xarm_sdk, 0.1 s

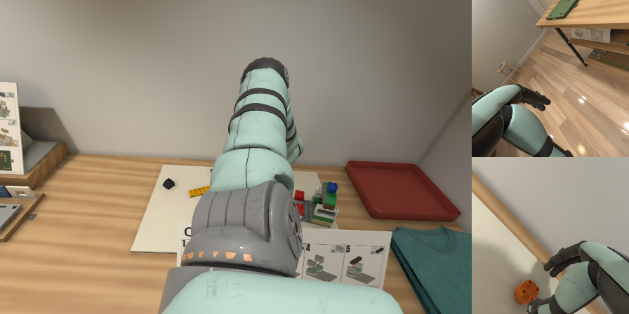R -68 -758 868, 0 0 -100, 9 -100 0, 44, tips 12 11 105, 20 67 106, 5 67 106. L 306 152 921, -5 0 -100, -100 0 5, 81, tips 13 10 103, 18 -89 104, 3 -89 105. Base. Head -84 38. Camera 33 -89 1447, 4 -78 -62, -99 -11 6
right.set_servo_cartesian([-68.4, -758.1, 867.7, -179.8, 0.2, 5.4])
right.set_gripper_position(459)
right.move_thumb(12.3, 11.0, 104.6)
right.move_index(19.6, 66.8, 105.6)
right.move_middle(5.4, 67.4, 105.6)
left.set_servo_cartesian([306.0, 152.0, 921.4, 177.1, 0.0, -90.0])
left.set_gripper_position(850)
left.move_thumb(12.7, 10.3, 103.3)
left.move_index(17.8, -89.0, 104.3)
left.move_middle(3.5, -89.5, 105.3)
base.move(0.0, 0.0, 0.0)
head.move(-83.9, 38.1)

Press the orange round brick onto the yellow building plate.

right.set_servo_cartesian([-68.4, -758.1, 865.0, -180.0, -0.3, 5.5])
right.set_gripper_position(465)
right.move_thumb(12.4, 10.1, 104.6)
right.move_index(19.6, 67.0, 105.6)
right.move_middle(5.5, 67.5, 105.7)
left.set_servo_cartesian([306.1, 152.2, 921.2, 177.0, 0.0, -90.0])
base.move(0.0, -0.2, 0.0)
